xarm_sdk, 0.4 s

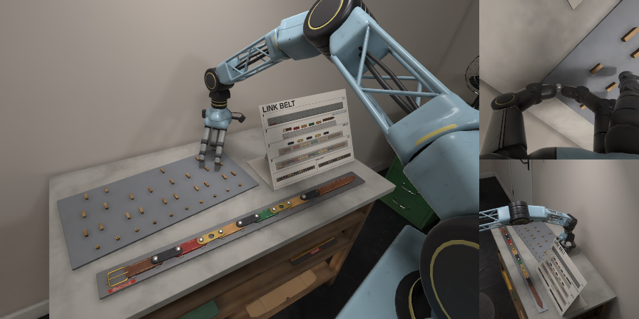R 859 -261 39, -3 4 -100, -57 82 5, 7, tips 0 -17 158, 30 112 167, 0 13 160, -30 112 167. Camera 161 298 633, 57 -57 -59, -67 -74 6
arm.set_servo_cartesian([858.5, -261.2, 39.1, 177.4, 0.0, -144.9])
arm.set_gripper_position(36)
arm.move_thumb(0.0, -16.9, 157.9)
arm.move_index(30.3, 112.2, 166.8)
arm.move_middle(0.0, 13.0, 160.0)
arm.move_ring(-30.3, 112.0, 167.1)

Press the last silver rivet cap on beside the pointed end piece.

arm.set_servo_cartesian([857.3, -260.7, 42.5, 176.9, 0.1, -144.9])
arm.set_gripper_position(0)
arm.move_thumb(0.0, -11.8, 154.9)
arm.move_index(30.3, 99.0, 174.9)
arm.move_middle(0.0, 5.8, 156.6)
arm.move_ring(-30.3, 99.0, 174.5)
